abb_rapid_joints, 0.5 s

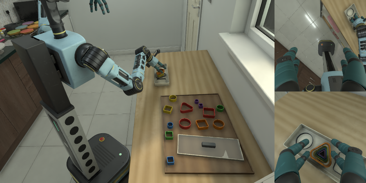R joints 30 15 -33 90 -3 -82 141, 615 -188 64, 60 -22 -77, -34 -94 0, 55, tips 19 -36 131, 19 35 131, -19 36 131, -19 -36 131. L joints 155 26 -129 80 -36 101 -52, 437 168 477, 0 0 -100, 0 -100 0, 112, tips 19 66 131, 19 -66 131, -19 -66 131, -19 66 131. Torso joints 685. Base. Camera -335 -932 775, 54 59 -60, 68 -73 -10
T_ROB_R: MoveAbsJ [29.7,15.2,-33.4,89.8,-2.7,-81.6,141.4], vmax, fine, tool0;
T_ROB_R: g_MoveTo 54.9;
T_ROB_R: Set_thumb [18.6,-35.7,131.3];
T_ROB_R: Set_index [18.6,35.4,130.8];
T_ROB_R: Set_middle [-18.6,35.5,131.2];
T_ROB_R: Set_ring [-18.6,-35.9,131.2];
T_ROB_L: MoveAbsJ [155.2,26.3,-128.8,79.8,-36.2,101.1,-51.6], vmax, fine, tool0;
T_ROB_L: g_MoveTo 111.7;
T_ROB_L: Set_thumb [18.6,66.1,131.0];
T_ROB_L: Set_index [18.6,-66.1,131.0];
T_ROB_L: Set_middle [-18.6,-66.1,131.0];
T_ROB_L: Set_ring [-18.6,66.1,131.0];
Set_torso [685.0];
Set_base [0.0,0.0,0.0];

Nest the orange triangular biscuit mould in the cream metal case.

T_ROB_R: MoveAbsJ [28.7,15.3,-33.5,88.4,-3.0,-79.1,141.4], vmax, fine, tool0;
T_ROB_R: g_MoveTo 55.0;
T_ROB_R: Set_index [18.6,35.7,131.0];
T_ROB_R: Set_middle [-18.6,30.9,131.0];
T_ROB_R: Set_ring [-18.6,-29.9,130.2];
